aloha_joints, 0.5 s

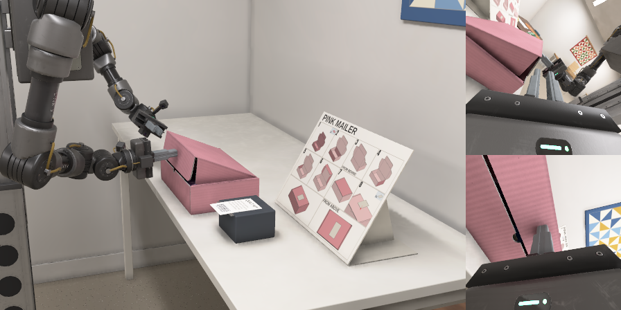R joints -19 -1 -54 93 45 19 -95, 365 -3 915, 99 13 3, -3 -1 100, 0. L joints 42 56 -105 90 17 54 -102, 364 203 934, 3 -100 0, -82 -3 57, 14. Torso joints 870. Base. Camera -32 -1623 1412, 33 90 -29, 94 -34 1
[0.727, 0.974, -1.827, 1.576, 0.289, 0.943, -1.780, 0.13, -0.339, -0.009, -0.940, 1.626, 0.780, 0.330, -1.662, 0.00, 0.870, 0.000, 0.000, 0.000]

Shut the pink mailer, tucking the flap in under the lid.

[0.727, 0.973, -1.827, 1.576, 0.289, 0.943, -1.780, 0.13, -0.335, -0.005, -0.947, 1.671, 0.778, 0.295, -1.692, 0.00, 0.870, 0.000, 0.000, 0.000]
